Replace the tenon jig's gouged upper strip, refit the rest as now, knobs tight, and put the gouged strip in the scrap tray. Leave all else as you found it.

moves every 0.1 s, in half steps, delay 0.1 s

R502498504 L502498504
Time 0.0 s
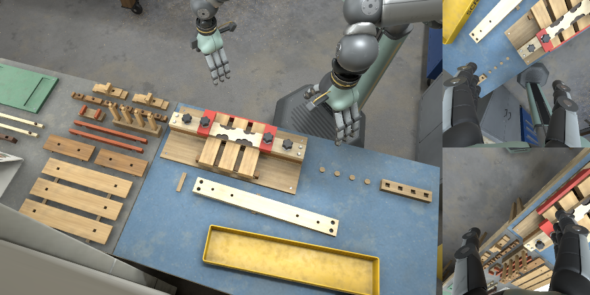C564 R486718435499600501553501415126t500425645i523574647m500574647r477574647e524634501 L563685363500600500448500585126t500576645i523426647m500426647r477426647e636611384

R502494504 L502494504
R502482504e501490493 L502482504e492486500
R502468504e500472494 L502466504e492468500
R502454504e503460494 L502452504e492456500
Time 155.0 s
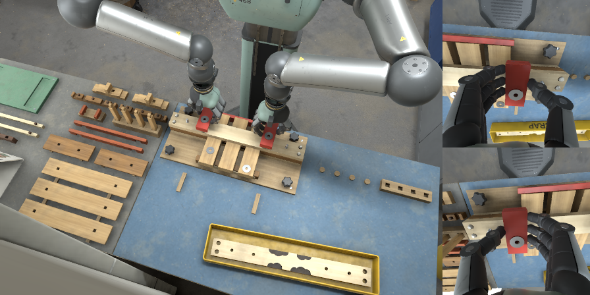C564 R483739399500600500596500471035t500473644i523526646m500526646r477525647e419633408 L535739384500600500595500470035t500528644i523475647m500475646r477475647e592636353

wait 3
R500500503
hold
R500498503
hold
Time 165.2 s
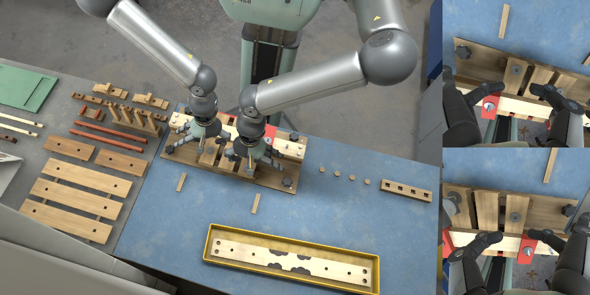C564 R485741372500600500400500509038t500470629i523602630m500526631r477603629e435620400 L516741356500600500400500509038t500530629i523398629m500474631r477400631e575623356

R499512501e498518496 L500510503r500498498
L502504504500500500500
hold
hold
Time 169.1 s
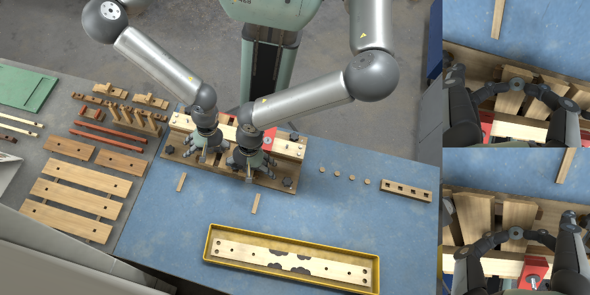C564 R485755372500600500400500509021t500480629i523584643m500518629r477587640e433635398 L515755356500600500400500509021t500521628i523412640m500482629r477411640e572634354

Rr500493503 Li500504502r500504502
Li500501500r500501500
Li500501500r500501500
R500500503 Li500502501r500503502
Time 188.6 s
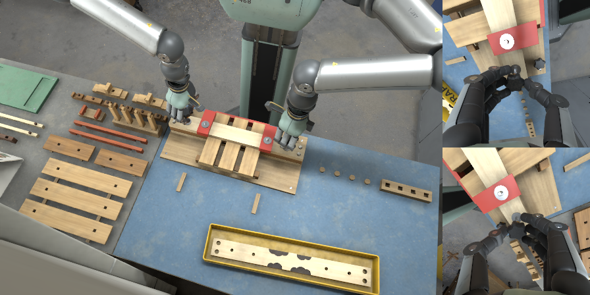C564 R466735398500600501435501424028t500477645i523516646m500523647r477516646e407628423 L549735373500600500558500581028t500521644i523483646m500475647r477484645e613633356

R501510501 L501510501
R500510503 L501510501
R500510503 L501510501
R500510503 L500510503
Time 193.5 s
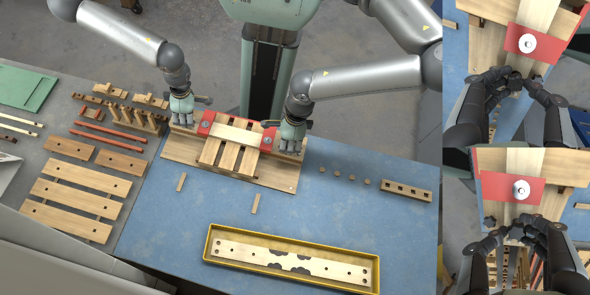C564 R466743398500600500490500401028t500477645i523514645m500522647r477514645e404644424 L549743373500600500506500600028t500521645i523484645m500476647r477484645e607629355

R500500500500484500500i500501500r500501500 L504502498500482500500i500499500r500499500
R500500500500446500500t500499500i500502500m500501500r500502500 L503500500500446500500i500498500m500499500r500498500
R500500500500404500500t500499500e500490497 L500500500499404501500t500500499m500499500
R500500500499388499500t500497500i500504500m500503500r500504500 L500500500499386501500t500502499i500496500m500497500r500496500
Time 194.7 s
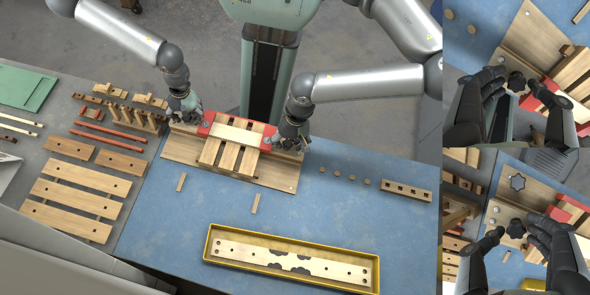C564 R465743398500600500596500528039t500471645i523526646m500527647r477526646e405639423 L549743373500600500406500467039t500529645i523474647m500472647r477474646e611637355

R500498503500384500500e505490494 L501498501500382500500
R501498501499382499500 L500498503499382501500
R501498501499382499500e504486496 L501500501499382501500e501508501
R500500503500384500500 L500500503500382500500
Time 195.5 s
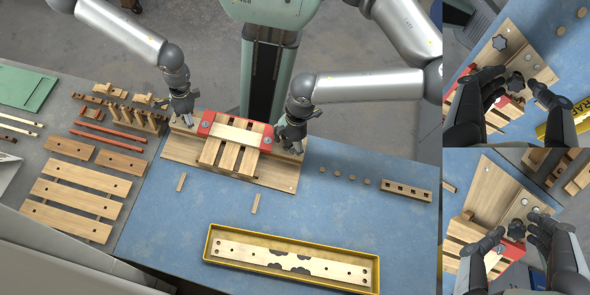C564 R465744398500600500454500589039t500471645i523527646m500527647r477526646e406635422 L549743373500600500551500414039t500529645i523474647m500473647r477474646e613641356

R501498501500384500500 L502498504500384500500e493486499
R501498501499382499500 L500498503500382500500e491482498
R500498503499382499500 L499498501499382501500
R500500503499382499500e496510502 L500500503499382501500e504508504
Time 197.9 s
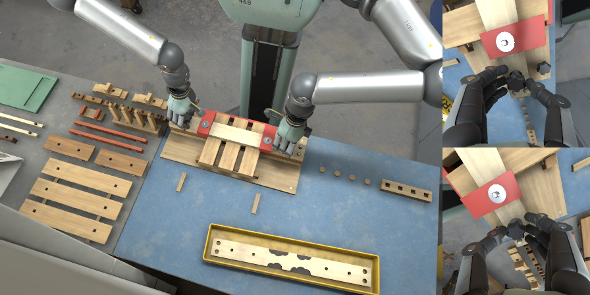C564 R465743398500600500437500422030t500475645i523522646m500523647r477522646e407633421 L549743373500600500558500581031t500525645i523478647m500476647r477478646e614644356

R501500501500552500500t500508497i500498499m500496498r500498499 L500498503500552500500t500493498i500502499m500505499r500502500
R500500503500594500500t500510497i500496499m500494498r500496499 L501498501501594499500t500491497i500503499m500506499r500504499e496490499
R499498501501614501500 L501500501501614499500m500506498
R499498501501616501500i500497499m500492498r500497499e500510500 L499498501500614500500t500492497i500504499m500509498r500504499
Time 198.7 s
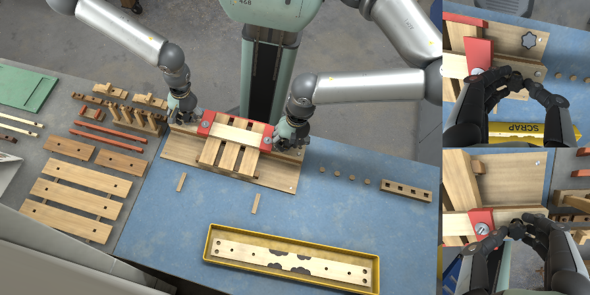C564 R466743398500600500407500536029t500477644i523518645m500523647r477517645e406636422 L549743373500600500595500469028t500522644i523484645m500475647r477483645e613640356

R500498503501616501500 L499498504501616499500
R500498503501618501500t500508498 L502498504501618499500e493486499
R500498503500618500500 L502500504501618499500
R500498503499616501500 L503500505499616499500
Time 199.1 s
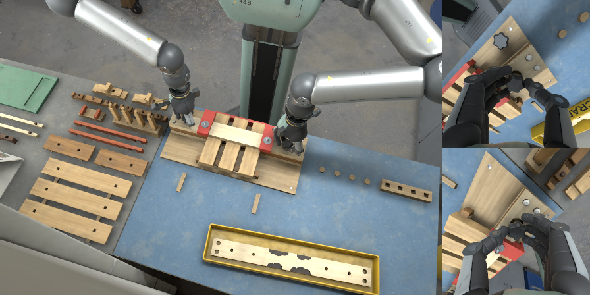C564 R465744398500600500468500595029t500478644i523517645m500524647r477517645e405638423 L549743372500600500537500407028t500522645i523484645m500476647r477483645e611638355

R502498504501618501500 L503498505500618500500
R502498504501616501500e500508500 L504500504501616499500e492488500
R503500503500616500500 L504500504500616497500
R503498503500616500500 L504498504499616499500
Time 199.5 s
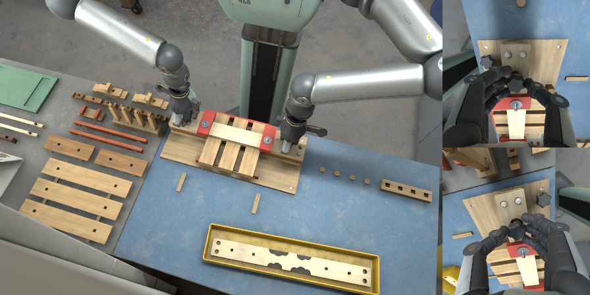C564 R465744398500600500553500585029t500478645i523517645m500524647r477517645e404641424 L549744373500600500453500412028t500522645i523484645m500476647r477483645e610636355

R503498503501618501500e500506500 L504500504501618499500e496486499
R503498503501616501500 L506500503501616499500t500490497i500501500r500501500
R504498501500616503500 L506500503500616500500
R504498501499616501500e500502497 L506500503500616500500e493486502
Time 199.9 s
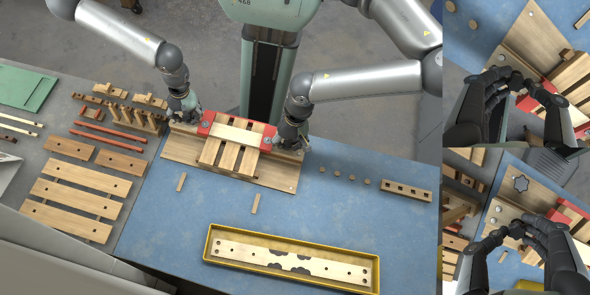C564 R465744398500600500599500514029t500478645i523517645m500524647r477517645e404643424 L548743373500600500402500480028t500523645i523484645m500477647r477483645e609633355

R503498500500616500500e503482497 L507500501499616499500
R503498500500618500500 L506498500500616497500
R503498500501616501500e501502499 L506500500501616499500e506510500
R501498499501616501500 L506500500501616499500
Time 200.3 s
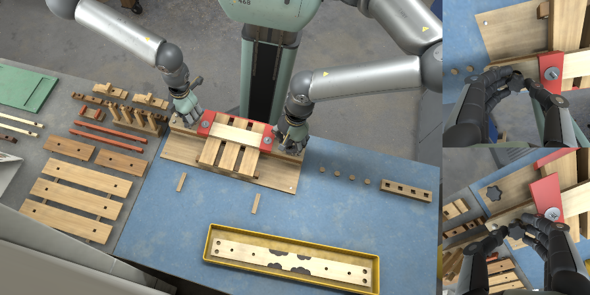C564 R465744398500600500574500433028t500477645i523517645m500523647r477517645e404642424 L548743373500600500422500562028t500523645i523485645m500477647r477484645e607630356

R501498499500618503500 L506500500500616500500
R501500499499610501500e500506500 L504500498500610500500
R501498499500570500500 L503498500500570500500
hold
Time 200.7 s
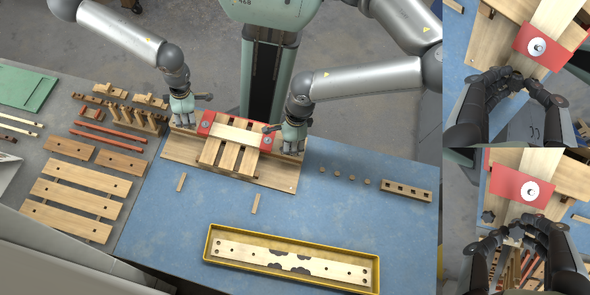C564 R466744398500600500499500400028t500477645i523517645m500523647r477517645e404644424 L549744373500600500495500600028t500522645i523485645m500476647r477484645e607630356

R500500500500504500500 L503500500500504500500
hold
R500498500499500501500
hold
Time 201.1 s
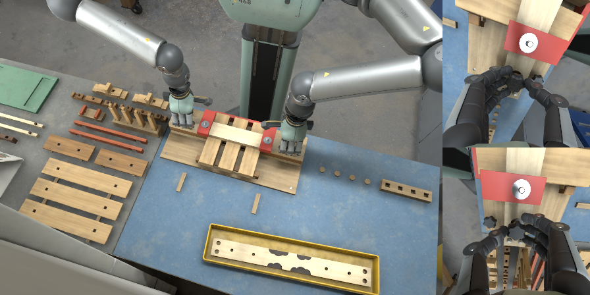C564 R466744398500600500488501401028t500477645i523517645m500523647r477517645e404644424 L549744373500600500506500600028t500522645i523485645m500476647r477484645e607630356

hold
R500498500500492500500t500507498m500493498r500499500 L501498499500492500500t500493498m500507498
R500498500500486500500t500502499m500498499 L501498499499486499500t500498499m500503499
R500498500500488500500t500499500m500501500r500501500 L503500500499486499500t500501500m500499500
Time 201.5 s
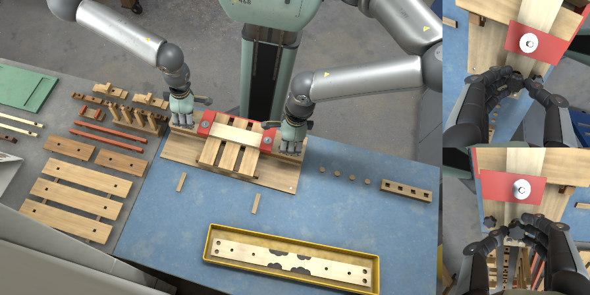C564 R466744398500600500489500401029t500477645i523517645m500523647r477517645e404643424 L549743373500600500504500600028t500522645i523485645m500476647r477484645e607630356

R500500500500484500500i500501500 L503500500500482500500i500499500r500499500
R500500500500446500500t500499500i500502500m500501500r500502500 L501500499500446500500i500498500m500499500r500498500
R501498501499406499500m500501500r500502500 L500498500499406501500t500501500m500498500
R501498501499386499500t500497500i500504500m500503500r500504500e503488497 L499498501499386501500t500502500i500496500m500496500r500496500
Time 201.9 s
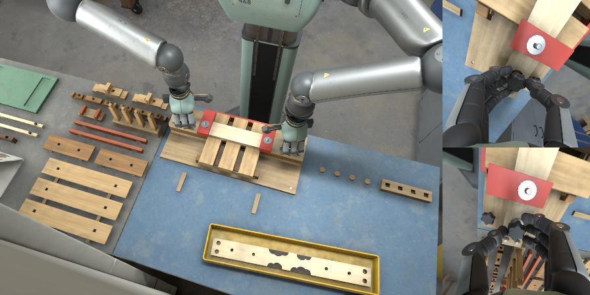C564 R465744398500600500511500401032t500475645i523518645m500524647r477518645e404643424 L549744373501600500482500598031t500524645i523484645m500475647r477483645e607631355

R500498500499382499500t500496500i500504500m500504500r500505500 L499498501499382501500t500505500i500492501m500495500r500493501
R500500500500382500500m500503500 L500500500499382501500t500505499i500491501m500498499r500492501e506512500
R500500503500384500500i500502500r500502500 L501500501499384501500m500501499
R502498504499382499500i500503501r500503501e507488495 L500498503499382501500t500501500r500496501
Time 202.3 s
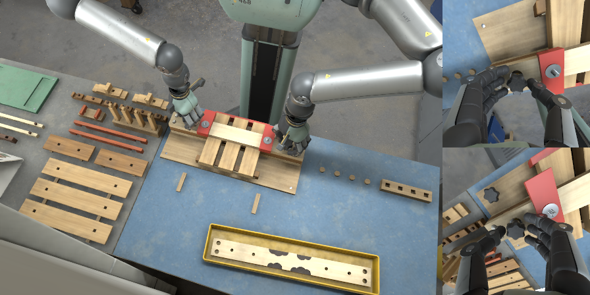C564 R465744398500600500583500444038t500472645i523522645m500528647r477522645e404641424 L549744373500600500414500551039t500528645i523478646m500471647r477477646e609634355

R502498504499382499500t500501500i500504501m500499500r500503501 L502498504500384500500i500498501
R501498501499384499500r500503501 L502498504500384500500t500499500e504508498
R501498501500384500500t500501500r500503501 L499498501499382501500r500499500
R501500501500384500500 L500500500499384501500i500499500
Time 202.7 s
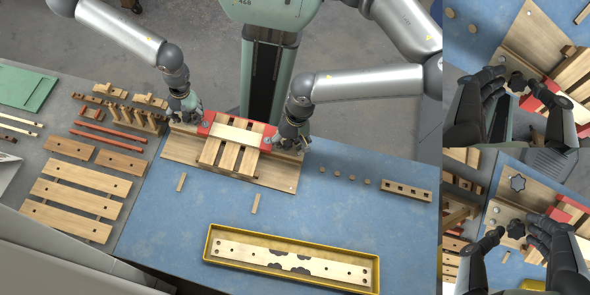C564 R465744398500600500596500529039t500471645i523525646m500528647r477525646e405639423 L549743373500600500406500465039t500530645i523474647m500473646r477474647e611637355

R500500503499384499500e504490496 L503500503500384500500e503514503
R501498501499384499500 L500498503500384500500
R500498503499382499500 L500498503499384501500e503506500
R500498503499382499500 L500500503499382501500
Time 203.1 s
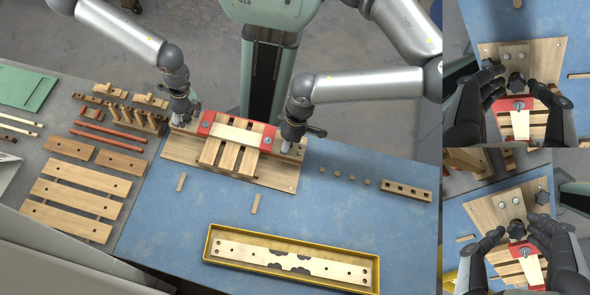C564 R465744398500600500540500592038t500471645i523526646m500527647r477527647e405637422 L549744373500600500466500406039t500529645i523473647m500473646r477473647e612639355

R500498503499384499500e507486495 L500500503500382500500
R501500501500384500500 L501498501500384500500
R501498501499384501500 L501498501499384501500
R501498501499382499500 L500500503499382501500e503506500
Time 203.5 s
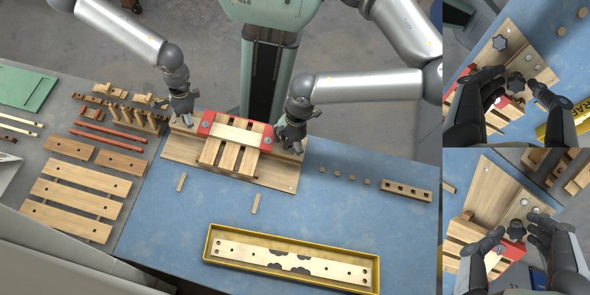C564 R465744398500600500454500589038t500471645i523526646m500527647r477527647e407634421 L549744373501600500551500414039t500529645i523473647m500473646r477473647e612642356

R500498503499382499500 L501500501499384501500e496484499
R500498503499384499500 L500498500499384501500e496482499
R500498503500384500500e496508502 L500498503500382500500
R501500501500384500500 L500498503500384500500
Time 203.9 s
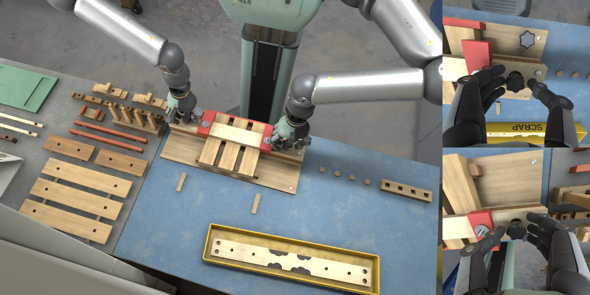C564 R465744398500600500402500521038t500471645i523526646m500527647r477527647e407632421 L549744373500600500599500485039t500529645i523473647m500473646r477473647e612640356

R501500501499382499500 L500498503499382501500e504514501
R501496501499382499500 L500498503499382501500
R502498504500392500500e505488494 L503500503499392501500e504508501
R500498503500432500500 L501498501500432500500
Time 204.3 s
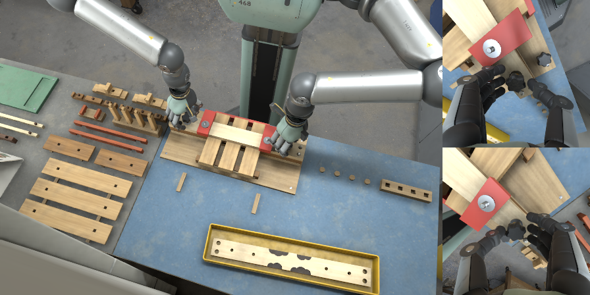C564 R465744398500600500421500438038t500471645i523526646m500527647r477527647e407633421 L549744373500600500574500567039t500529645i523473647m500473646r477473647e613643356

R501500501500476500500 L500498500500476500500
R500500503
L500498503
Rt500502500i500499501m500497500r500498500 Lt500499500i500502500m500501500r500502500
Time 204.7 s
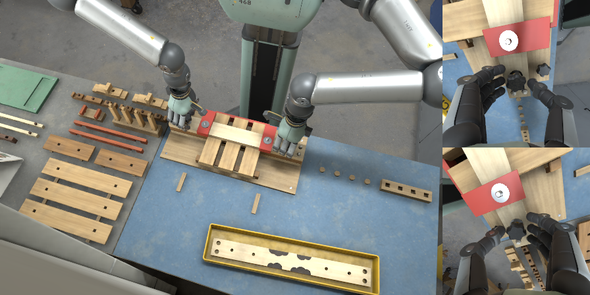C564 R466744398500600500444500417038t500471645i523526646m500527647r477527647e408632421 L549744373500600500551500586039t500529645i523473647m500473646r477473647e613643356

R500498503500508500500t500506500i500496501m500494500r500495500 L500500503500508500500t500495500i500505500m500505500r500505500
R501498501500514500500 L500500503500514500500
R501500501500512500500t500506500i500494500m500494500r500495500 L500498503500512500500t500495500i500505500m500505500r500505500
R501500501500508500500t500502499i500499499m500498499r500499500 L501498501500508500500t500495500i500505500m500499500r500505500
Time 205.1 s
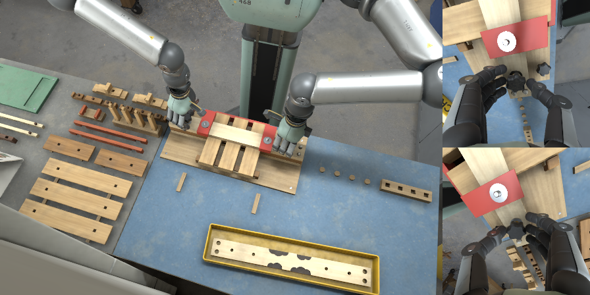C564 R465744398500600500439500421031t500475645i523524647m500523647r477523647e407632421 L549744373500600500555500583033t500526645i523476647m500475647r477476647e613643356

R501498501500508500500t500505498i500498499m500496498r500499499 L501498501500508500500t500499500i500501500m500501500r500501500
R501500501500514500500t500508497i500497499m500495498r500498499 L500500503500514500500t500496499i500501499m500503499r500501499
R501500501500552500500t500510497i500496499m500493498r500497499 L500500503500552500500t500494498i500502499m500506499r500502499
R500498500499594501500e499506501 L501500501500594500500t500492498e497490497
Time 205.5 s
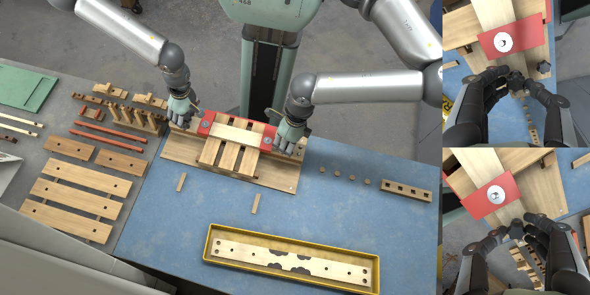C564 R466744398500600500433500425030t500476645i523521646m500523647r477521646e407632421 L549744373500600500562500579031t500524645i523479647m500475647r477480646e613643356

R499498501499614501500t500509497m500492498r500497499 L501498501500612500500i500502499m500506498r500502499
R499498501500616500500 L501498501500618500500t500495498
R499498501501618501500i500499500 L499498501501618499500t500495498m500507498e497486497
R499498501501618501500 L499498501501616499500t500495498
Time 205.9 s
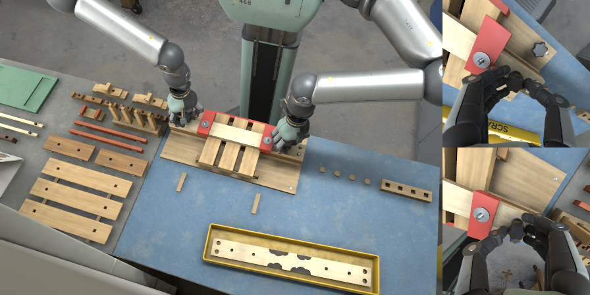C564 R466744398500600500400500493029t500477645i523518645m500523647r477518645e406635422 L549744373500600500599500513029t500522644i523482645m500475647r477482645e613642356

R499500501500616500500 L500498503500616500500t500493498i500502500m500509498r500502500
R500498503499618501500m500491498e497508503 L500498503500618500500e494488500
R500498503500618503500 L502498504499618499500
R500498503501616501500 L502498504500616497500
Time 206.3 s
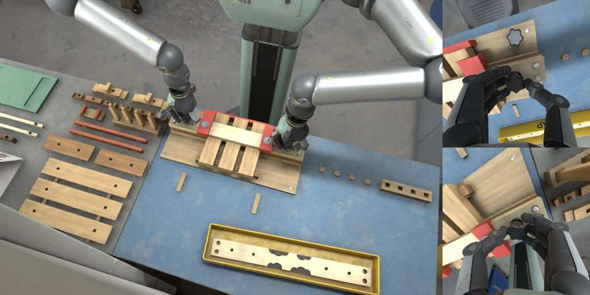C564 R466744398500600500431500573029t500477644i523517645m500524647r477518645e405637422 L549744373500600500573500432028t500522644i523483645m500476646r477483645e612639356

R500498503500618500500e496510504 L502498504501618499500i500501500e490490499
R500498503500616500500 L502498504501616499500t500492498
R502498504500618500500 L503498505500618500500r500501500e494486500
R502498504500616500500 L503498505500616500500
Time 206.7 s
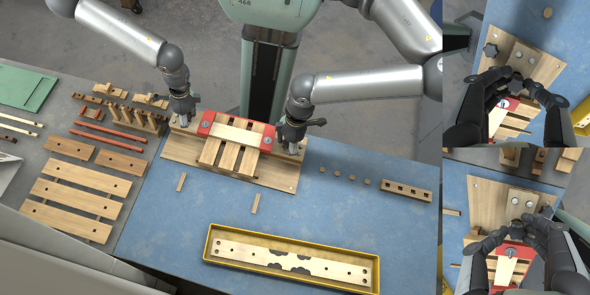C564 R465744398500600500512500599029t500478644i523517645m500524647r477518645e405639423 L549744372500600500495500400028t500522644i523484645m500476646r477484645e610636355

R502498504501618501500e501506499 L503498505500618500500
R503498503501616501500 L504498504500618497500t500491497
R503498503501618501500 L504498504500618497500e487486499
R503498503500618500500 L504500504501618499500
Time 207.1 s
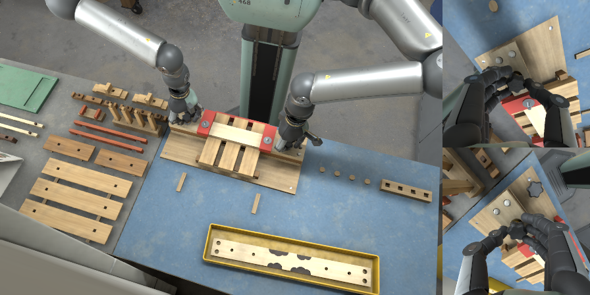C564 R465744398500600500584500555029t500477644i523517645m500524647r477518645e404641424 L549744373500600500420500440028t500523645i523484645m500477646r477485645e609634355

R503498503499616501500e500508500 L506500503500616500500e493486502
R504498501500616503500 L506498503500618500500
R503498500501616501500 L506498503501618499500
R503498500500618500500e503490497 L504500501501618499500e503510500
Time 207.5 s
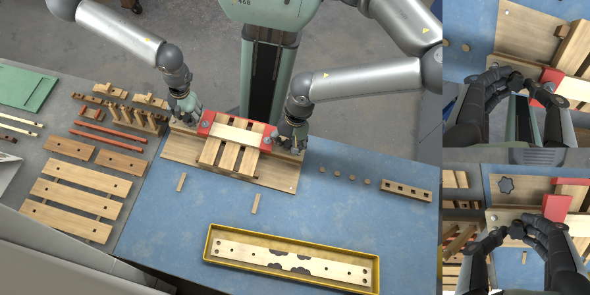C564 R465744398500600500596500471029t500477644i523517645m500524647r477518645e404643424 L548744373500600500403500523028t500523645i523484645m500477647r477485645e607631356

R503498500499618501500e507482493 L504500501500616500500
R503498500500618503500 L506498500500618500500
R503498500500618500500e497508503 L506498500499618499500
R501498499500610500500 L504500498499608499500
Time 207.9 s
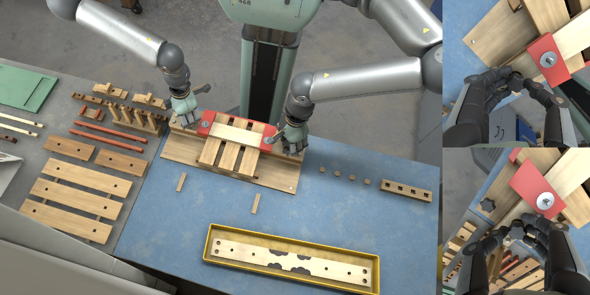C564 R465744398500600500539500408029t500477644i523517645m500524647r477518645e404642424 L549744373500600500456499590028t500522645i523484645m500476647r477485645e607631356

R501498499500568500500 L503498500500568500500
R501498499500526500500 L504498498500526500500
hold
hold
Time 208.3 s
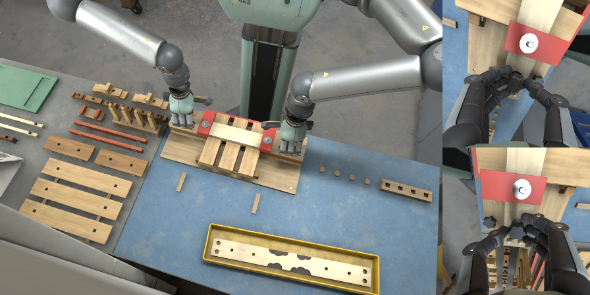C564 R466744398500600500487500401029t500477644i523517645m500523647r477518645e403644424 L549744373500600500507500600028t500522645i523484645m500476647r477485645e607629356

L501500501500500500500
hold
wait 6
R501498499499498501500t500508498
R501498499499492501500t500504499m500496499 L503498500500492500500t500496499m500504499
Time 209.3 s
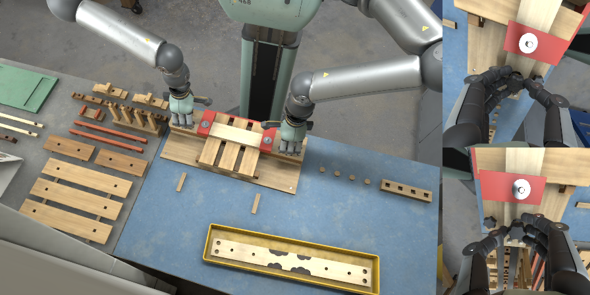C564 R465744398500600500487500401029t500477644i523517645m500523647r477518645e403644424 L549744373500600500507500600028t500522644i523484645m500476647r477485645e607629356

R500498500500486500500t500500499m500501500 L503498500500486500500t500501500m500500501
R500498500500486500500t500499500i500501500r500501500 L503498500500486500500i500499500m500499500r500499500
R500498500500482500500m500501500 L503498500500482500500t500501500
R500498500500446500500t500499500i500502500m500501500r500502500 L501498499500446500500i500498500m500499499r500498500
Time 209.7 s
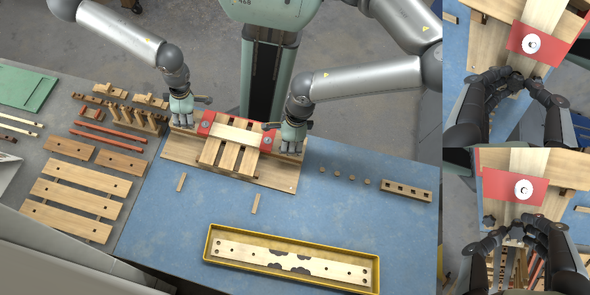C564 R465744398500600500494500400031t500476644i523517645m500524647r477518645e404644424 L549744373500600500500500600031t500524645i523484645m500475647r477485645e607630356

R500498500500406500500t500499500i500503500m500502500r500503500e505490494 L500498500500406500500t500501500i500497500m500498500r500497500
R501498501500388500500t500497500i500504500m500504500r500504500 L499500501499388501500t500504499i500495500m500495500r500495500
R501500501499384499500t500497500 L499500501499384501500m500497500e504510498
R501500501499384499500 L501498501500382500500t500503499m500499500
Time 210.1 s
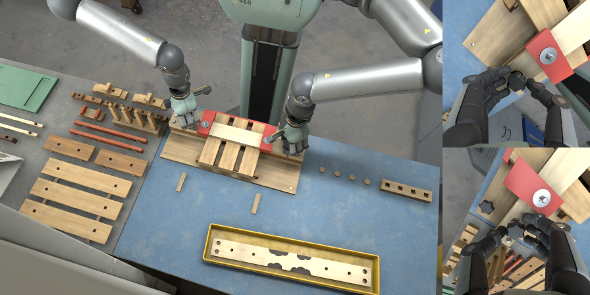C564 R465744398500600500551500414035t500474645i523520645m500526647r477520645e404642424 L549744373500600500444500583035t500526645i523481645m500473647r477482645e609632356

R500498503500384500500t500499500 L500498503500384500500t500501500m500501500
R500498503500384500500i500504501r500503501e504490496 L500500503499384501500i500499500r500499500
R500498503499382499500i500505501m500499499r500504501 L500500503499382501500i500496501r500496501e503510500
R503498503499382499500 L502498504500382500500i500495501r500495501
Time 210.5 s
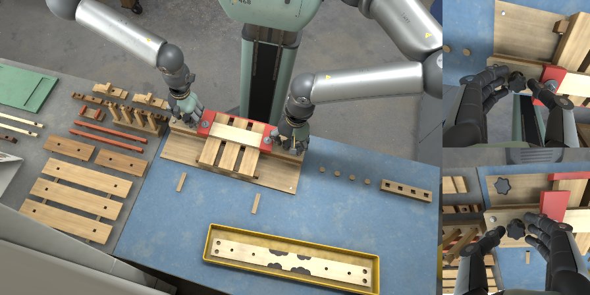C564 R465744398500600500599500484039t500472645i523522646m500528647r477523645e404641423 L549744373500600500400500509039t500529644i523479645m500472647r477479645e610635355

R500498503500382500500e505490494 L500498503500382500500r500495501
R500500503500382500500r500502501 L501500501500382500500
R501498501499384499500i500501500e507490495 L501498501499384501500
R501500501499384499500 L501498501500382500500
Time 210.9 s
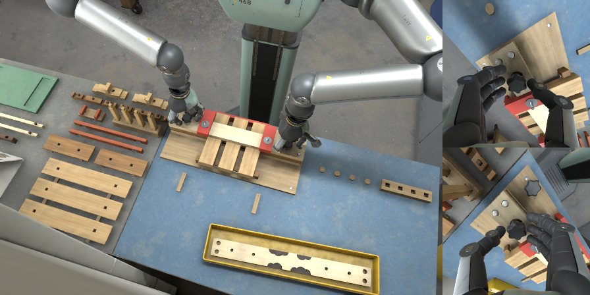C564 R465744398500600500575500566038t500472645i523526646m500527646r477526646e405638423 L549744373500600500430500429038t500528644i523474646m500472647r477474646e611637355

R500498503500382500500e505488494 L500498503500382500500e500510500
R501498501500382500500 L500500503500382500500
R501498501499382499500e505486494 L500500503499382501500e503508503
R500498503499384499500 L501498501499384501500
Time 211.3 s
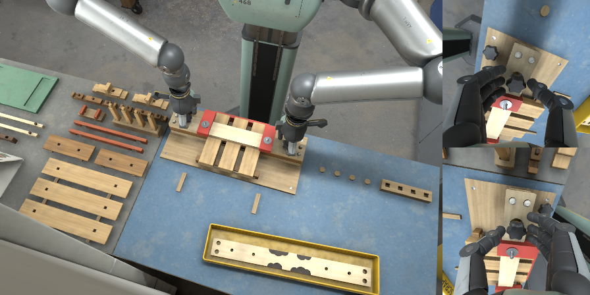C564 R465744398500600500496500600038t500472645i523527646m500527646r477527647e406636422 L549744373500600500510500401038t500528644i523474646m500472647r477474646e612640355

R500498503499384499500 L500498503500384500500
R500500503499382499500e507488495 L500500503500382500500
R501500501499382499500 L500498503499382501500
R501498501500384500500 L501498501499384501500e500492500
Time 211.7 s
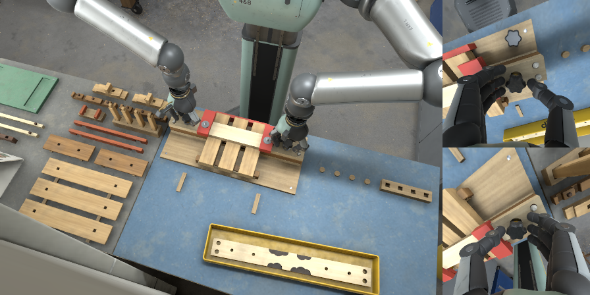C564 R465744398500600500421500561038t500472645i523527646m500527646r477527647e407633421 L549744373500600500583500445038t500528644i523474646m500472647r477474646e613643356

R501498501500382500500e497512500 L501498501500382500500e490482499
R500498503499382499500 L500498500500382500500
R499500504499384499500 L500500503499384501500e501508501
R499498501499384499500 L500498503499384501500
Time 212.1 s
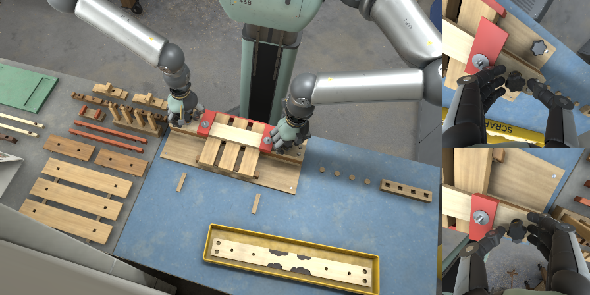C564 R466744398500600500402500478038t500472645i523527646m500527646r477527647e407634421 L549744373500600500596500529038t500528644i523474646m500472647r477474646e612642356

R501498501500392500500e507488493 L500498503499390501500
R503498503500430500500 L501498501500430500500
L501500501500476500500
hold
